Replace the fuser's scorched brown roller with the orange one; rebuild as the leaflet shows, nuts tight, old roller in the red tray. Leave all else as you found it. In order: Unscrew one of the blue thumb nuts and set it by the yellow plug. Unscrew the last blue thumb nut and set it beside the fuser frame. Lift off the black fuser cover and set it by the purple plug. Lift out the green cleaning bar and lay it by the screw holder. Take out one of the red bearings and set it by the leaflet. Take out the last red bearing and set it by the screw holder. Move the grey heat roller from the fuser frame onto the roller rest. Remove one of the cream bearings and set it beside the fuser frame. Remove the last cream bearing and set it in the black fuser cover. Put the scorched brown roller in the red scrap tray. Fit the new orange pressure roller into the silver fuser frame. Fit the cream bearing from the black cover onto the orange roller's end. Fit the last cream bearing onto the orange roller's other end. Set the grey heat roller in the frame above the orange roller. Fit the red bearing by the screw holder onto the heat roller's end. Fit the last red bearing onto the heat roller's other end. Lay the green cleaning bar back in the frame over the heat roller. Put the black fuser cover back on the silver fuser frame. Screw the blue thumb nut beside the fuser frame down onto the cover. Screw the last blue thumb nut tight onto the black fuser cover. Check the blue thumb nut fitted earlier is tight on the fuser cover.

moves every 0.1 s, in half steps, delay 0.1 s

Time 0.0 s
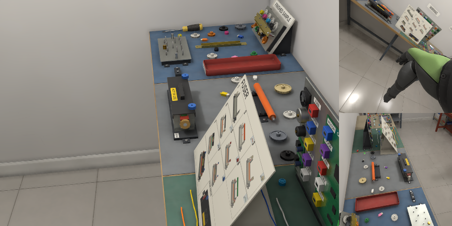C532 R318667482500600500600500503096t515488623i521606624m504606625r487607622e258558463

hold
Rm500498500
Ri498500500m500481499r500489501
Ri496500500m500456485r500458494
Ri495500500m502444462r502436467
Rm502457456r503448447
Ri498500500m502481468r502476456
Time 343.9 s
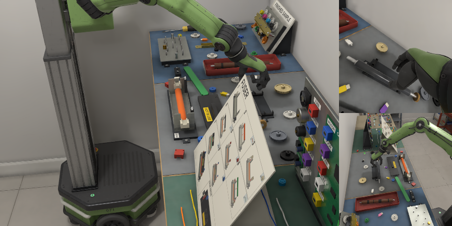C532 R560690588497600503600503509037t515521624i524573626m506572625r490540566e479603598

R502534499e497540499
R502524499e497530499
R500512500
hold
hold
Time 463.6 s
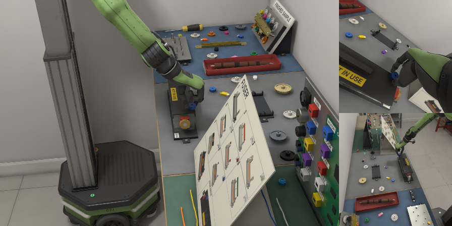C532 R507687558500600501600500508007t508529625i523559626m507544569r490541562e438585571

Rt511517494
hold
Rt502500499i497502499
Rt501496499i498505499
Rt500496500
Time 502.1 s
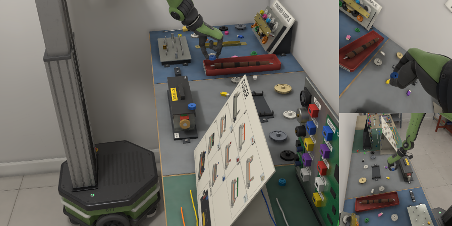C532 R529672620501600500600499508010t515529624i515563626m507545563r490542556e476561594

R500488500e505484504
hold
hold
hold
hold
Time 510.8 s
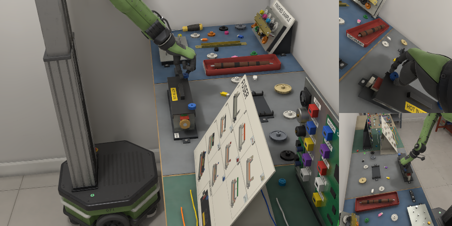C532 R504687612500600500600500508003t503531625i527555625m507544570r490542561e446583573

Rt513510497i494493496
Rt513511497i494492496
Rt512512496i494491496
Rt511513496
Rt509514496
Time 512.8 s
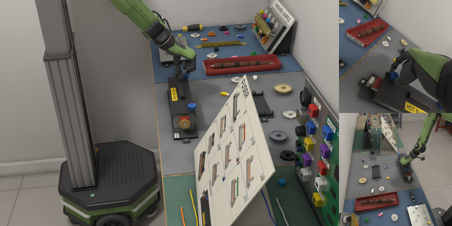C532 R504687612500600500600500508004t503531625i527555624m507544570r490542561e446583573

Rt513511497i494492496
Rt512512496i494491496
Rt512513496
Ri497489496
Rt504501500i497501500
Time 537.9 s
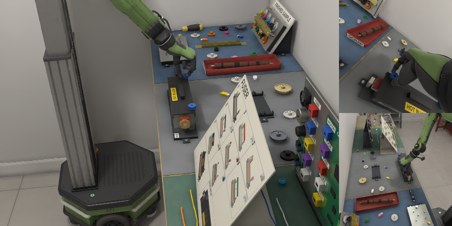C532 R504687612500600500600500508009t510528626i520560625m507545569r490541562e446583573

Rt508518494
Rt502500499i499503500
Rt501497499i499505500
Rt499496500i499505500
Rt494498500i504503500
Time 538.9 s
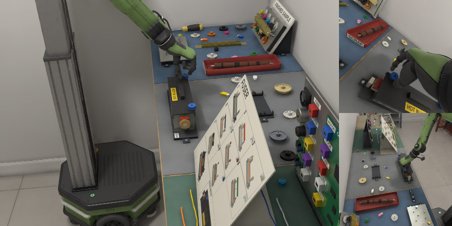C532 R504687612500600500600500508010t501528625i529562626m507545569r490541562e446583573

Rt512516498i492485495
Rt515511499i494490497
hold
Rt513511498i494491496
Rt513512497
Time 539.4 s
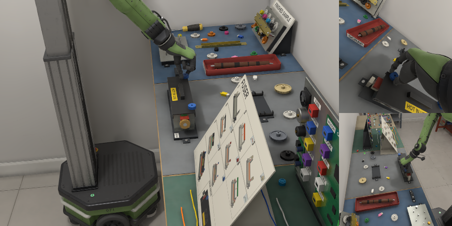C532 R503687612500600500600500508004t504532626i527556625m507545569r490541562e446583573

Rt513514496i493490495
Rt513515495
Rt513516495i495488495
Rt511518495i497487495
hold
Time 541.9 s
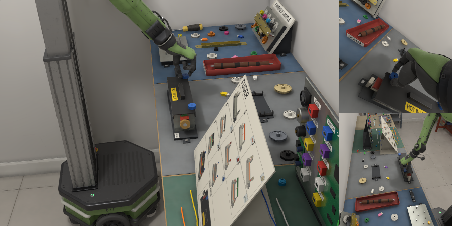C532 R504687612500600500600500508011t513528626i517561625m507545569r490541562e446583573

Rt502499499i499503500
Rt501496499i499506500
Rt499497499i500505500
Rt493499500i505503500
Rt487503500i512498500
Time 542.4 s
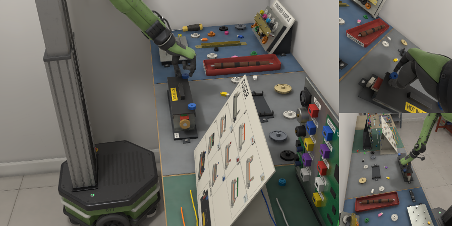C532 R504687612500600500600500508016t516525625i515566625m507545569r490541562e446583573

Rt485507500i515494500
Rt489508500i510492500
Rt499510500i502490499
Rt508514499i495487497
Rt512516498i492485495
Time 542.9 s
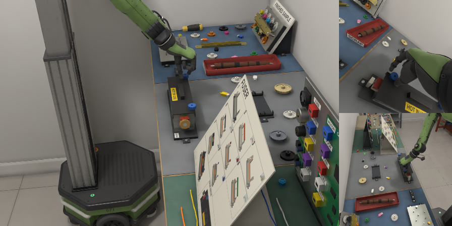C532 R504687612500600500600500508006t499531625i530559625m507545569r490541562e446583573

Rt514511499i494490497
Ri494491496
Rt514511498
Rt514513497i495490495
Rt514514496i495490495
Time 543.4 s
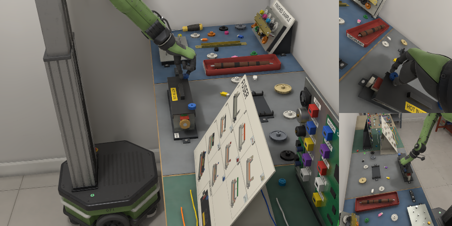C532 R504687612500600500600500508005t504530626i526557625m507545569r490541562e446583573

Rt514515495i494489495
Rt513516495i494488495
hold
hold
Rt503501499i498502500
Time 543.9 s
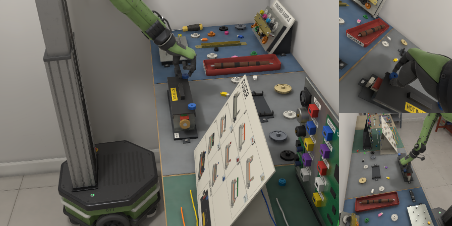C532 R504687612500600500600500508011t514527626i517561625m507545569r490541562e446583573

Rt502497499i499505500
Rt501497499i499506500
Rt496498500i503504500
Rt489501500i509500500
Rt484505500i514495500
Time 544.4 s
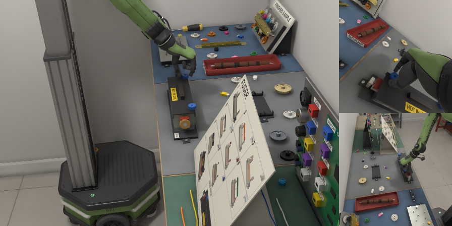C532 R504687612500600500600500508016t516525625i516567625m507545569r490541562e446583573

Rt486508500i513492500
Rt495509500i506491499
Rt505512499i497488497
Rt512515498i492485495
Rt514511499i493489497
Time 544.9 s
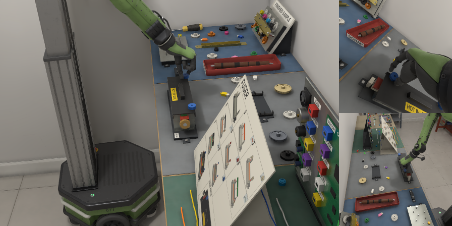C532 R504687612500600500600500508004t500532625i530557625m507545569r490541562e446583573

hold
Rt513510498
Rt513512497i494491495
Rt514513497i494490495
Rt514515496i494490495
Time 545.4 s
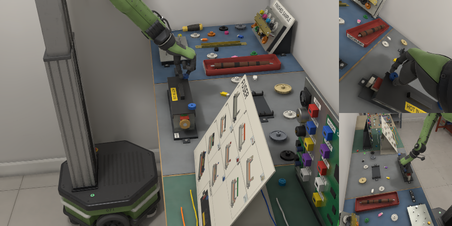C532 R504687612500600500600500508006t505530625i526557625m507545569r490541562e446583573

Rt513516495i495488495
Rt511518495i496487495
Rt510518494
Rt503501499i497502500
Rt502499499i499504500
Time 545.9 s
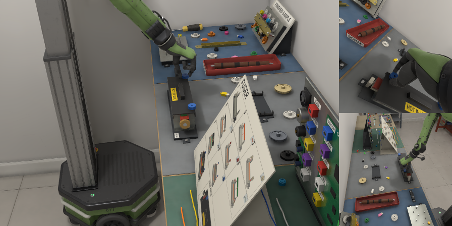C532 R504687612500600500600500508011t515527626i516561625m507545569r490541562e446583573

Rt501497499i499506500
Rt498498500i501504500
Rt492499500i507501500
Rt486503500i513497500
Rt485507500i515493500
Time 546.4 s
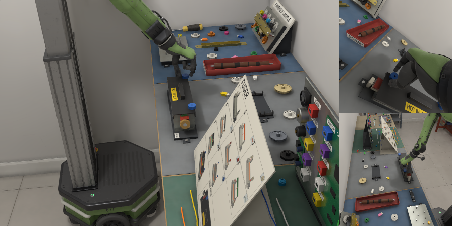C532 R504687612500600500600500508017t514524625i517567626m507545569r490541562e446583573

Rt491509500i509492500
Rt500511499i500490498
Rt509514499i493486496
Rt512516498i492485495
Rt514510499i495491497
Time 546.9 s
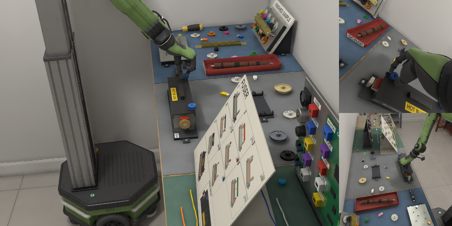C532 R503687612500600500600500508002t501534625i528555625m507545569r490541562e446583573

Ri495491496
Ri494491496
Rt514513497i494490495
Rt514514496i494490495
Rt514516495i495489495
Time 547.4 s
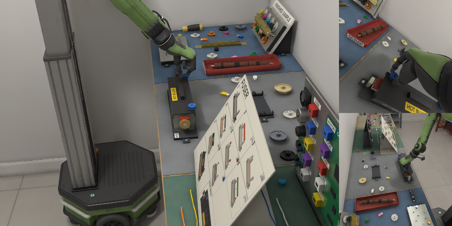C532 R504687612500600500600500508007t505530626i524558625m507545569r490541562e447583573

Ri495488495
Rt510518494
Rt508518494
Rt502500499i498503500
Rt501497499i499506500
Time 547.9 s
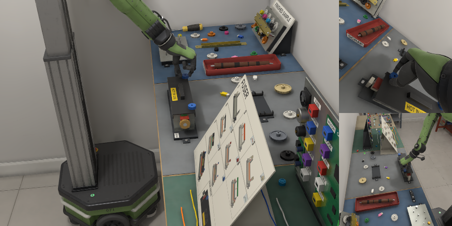C532 R504687612500600500600500508010t516528625i516562625m507545569r490541562e446583573

Rt499497500
Rt495498500i505503500
Rt488501500i511499500
Rt484506500i514494500
Rt487508500i511492500
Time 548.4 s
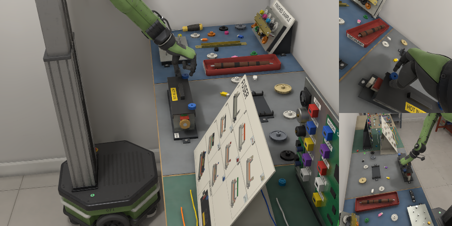C532 R504687612500600500600500508016t511524625i520567625m507545569r490541562e446583573

Rt497510500i504491499
Rt507513499i496488497
Rt512516498i492485495
Rt514511499i494490497
Rt514510499
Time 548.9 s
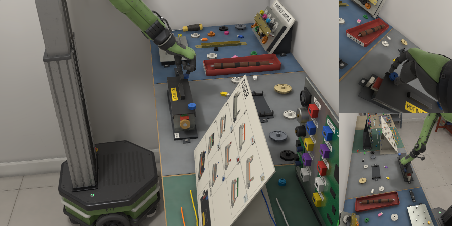C532 R503687612500600500600500508002t501533625i528556625m507545569r490541562e446583573

Rt514511498i495491496
Rt514512497i494490495
Rt514514496i494490495
Rt514515495i494489495
Ri495488495
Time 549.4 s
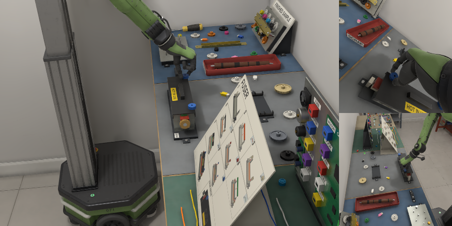C532 R504687612500600500600500508008t507529626i523559625m507545569r490541562e446583573

Rt511517495
hold
Rt503501499i498502500
Rt502498499i498505500
Rt502497499i498506500
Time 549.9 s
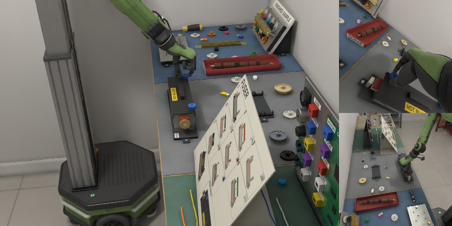C532 R504687612500600500600500508011t515527625i516562625m507545569r490541562e446583573

Rt498498500i502504500
Rt491500500i509500500
Rt485504500i514496500
Rt485507500i513493500
Rt493509500i507492500
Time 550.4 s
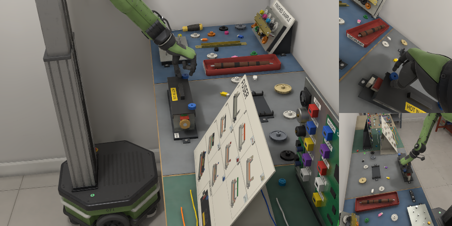C532 R504687612500600500600500508015t508525625i523566625m507545569r490541562e446583573

Rt503512499i499489498
Rt511515499i493485496
Rt512516498i492485495
Rt513511499i494491497
Rt514510498
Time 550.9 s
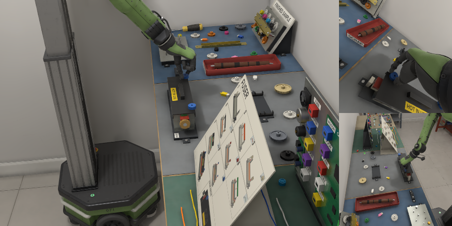C532 R503687612500600500600500508002t502533625i528555625m507545569r490541562e446583573

Rt514511498i494491496
Rt514513497i494490495
Rt514515496
Rt513516495i495488494
Rt512517495i496487495
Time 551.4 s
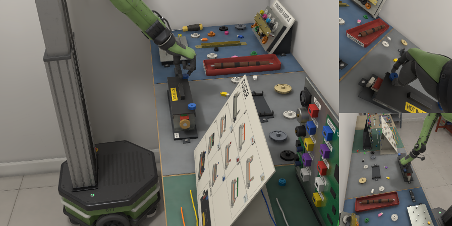C532 R504687612500600500600500508009t507529626i522559626m507545569r490541562e447583573

Rt511518494
hold
Rt502499499i499503500
Rt500496500i499506500
Rt498496500i500505500
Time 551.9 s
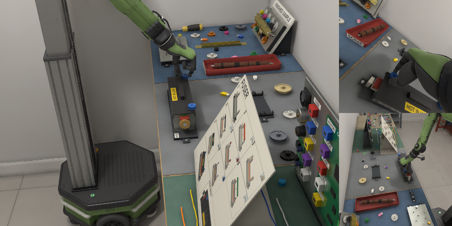C532 R504687612500600500600500508011t517527625i515562626m507545569r490541562e446583573

Rt493499500i506503500
Rt486503500i512498500
Rt484507500i514494500
Rt489508500i510492500
Rt499510499i502490498
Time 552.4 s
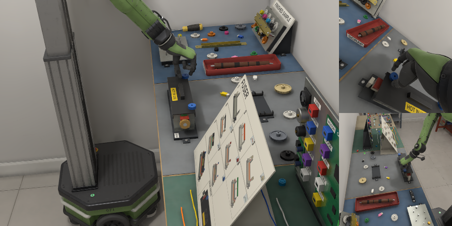C532 R504687612500600500600500508011t501528626i528563626m507545569r490541562e446583573

Rt508514499i495487497
Rt512516498i492485495
Rt514511499i494490497
Ri495491496
Rt514511498i495491496
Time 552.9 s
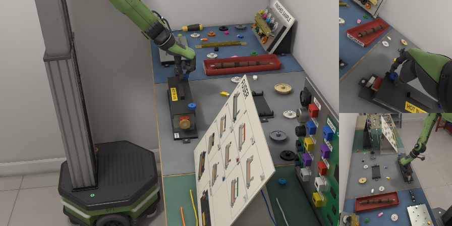C532 R503687612500600500600500508003t502533625i527556625m507545569r490541562e446583573

Rt514513497i495490495
Rt514514496i494490495
Rt514515495
Ri495488495
Rt511518494
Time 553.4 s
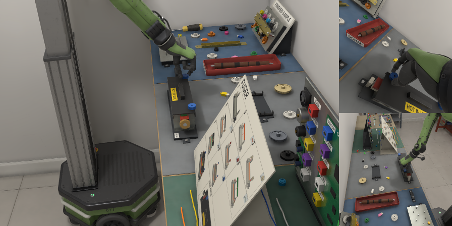C532 R504687612500600500600500508009t509528626i521560625m507545569r490541562e446583573

hold
Rt503500499i498502500
Rt501497499i498505500
Ri499505500
Rt496498500i503503500
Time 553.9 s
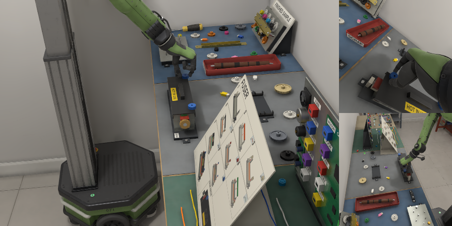C532 R504687612500600500600500508013t516526625i515564625m507545569r490541562e446583573

Rt489501500i509500500
Rt485505500i514495500
Rt486508500i513493500
Rt495509500i506492499
Rt504512500i497489498
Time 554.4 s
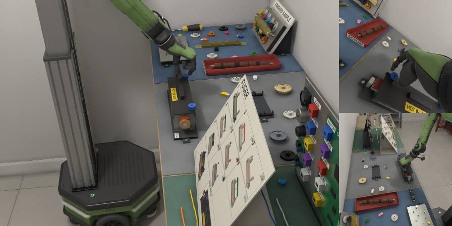C532 R504687612500600500600500508011t502528625i529563626m507545569r490541562e446583573

Rt511515499i492485496
Rt514511499
Rt514511499i495491497
Rt514511498i495491496
Rt514512497i495491495
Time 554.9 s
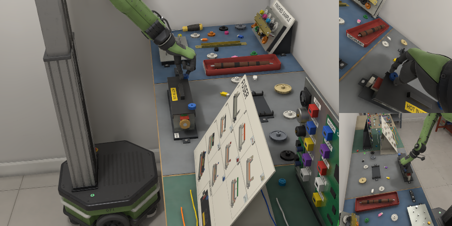C532 R504687612500600500600500508003t503532625i527556625m507545569r490541562e446583573

Rt514513496i494490495
Rt514515496i494489495
Rt513516495i494488495
Rt512517495i496487495
hold
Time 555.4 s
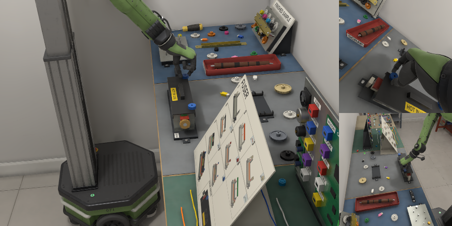C532 R504687612500600500600500508010t510528626i520560625m507545569r490541562e446583573

Rt504518495i501486495
Rt502511497i501492498
Rt501501499i499502500
Rt502496499i499506500
hold
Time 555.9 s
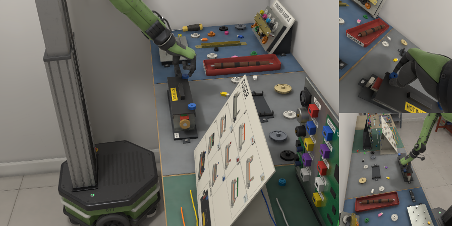C532 R504687612500600500600500508012t515527625i516562626m507545569r490541562e446583573

Rt500498500
hold
Rt498500500
Rt501500500
Rt500501500i500501500m499500502r500499503
Rt499501500r500499505
Rt499503500i500498500m499499505r500499504
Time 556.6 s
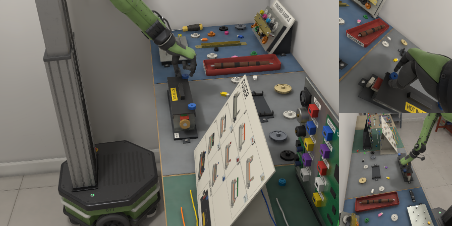C532 R504687612500600500600500508017t516524625i515568625m507545570r490541562e446583573

Rt499506500i500495500
Rt500506500
Rt500501500i500494500
Ri501494500
Rt500506498i500496499
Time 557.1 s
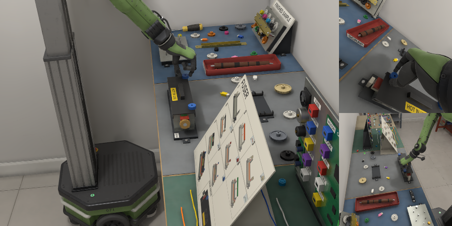C532 R504687612500600500600500508012t515527625i515564626m506544574r490540566e446583573

Rt501513497i501492497m500500498r500500498
Rt501519495i502488495m500500497r500500497
Rt501519495i502487496
Ri502487496m500500497r500500497
Rt501517495m500500497r500500497
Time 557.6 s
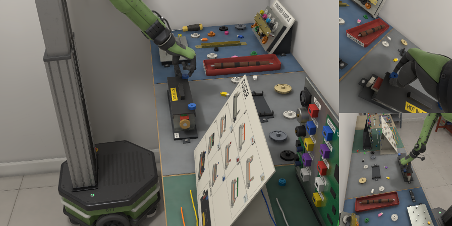C532 R503687612500600500600500508010t515529625i515563625m506544572r490540563e446583573

Rm500500497
Rm500500497r500500497
hold
Ri502486495m500500497r500501497
hold
Rm500500497r500501498
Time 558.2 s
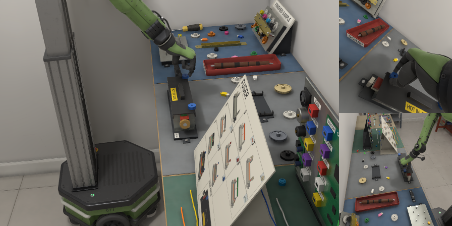C532 R503687612500600500600500508010t515529625i515563625m506544567r490541558e446583573

hold
Rm500500497r500501499
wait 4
Rt501512497i502489497m500500501r500500501
Rt500498500i500502500m500500502r500499502
Rt499495500i500505500m500500503
Rt495497500i505504500m500500503r500499502
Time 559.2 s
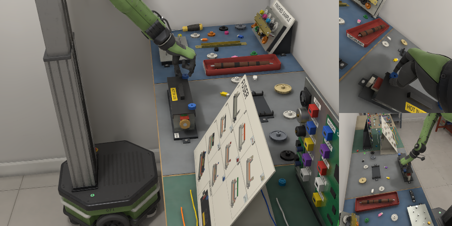C532 R504687612500600500600500508011t515528625i516563625m506544564r490542557e446583573

Rt489501500i510500500r500500502
Rt486505500i514495500m500500502r500500502
Rt487507500i511493500r500500502
Rt496509500i504492499m500500502
Rt506513499i496488497r500500501
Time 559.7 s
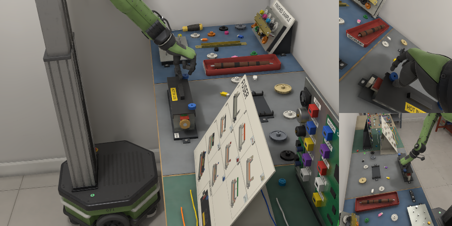C532 R504687612500600500600500508010t501528625i529562625m506544567r490541560e447583573

Rt512516498i492485495r500500501
Rt515511499i494489497m500500501
Ri495491497r500500501
Rt514511498i495491496
Rt513512497i494490495
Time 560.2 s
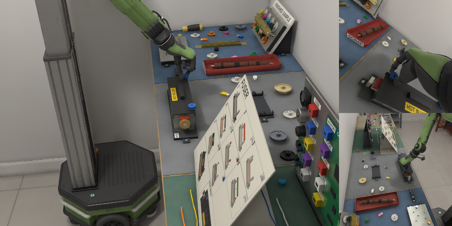C532 R504687612500600500600500508003t503532625i527556625m506544569r490541562e446583573

Rt514513496i494490495
Rt514515496
Rt513516495i495488495
Rt512517495m500500501
Ri497487495
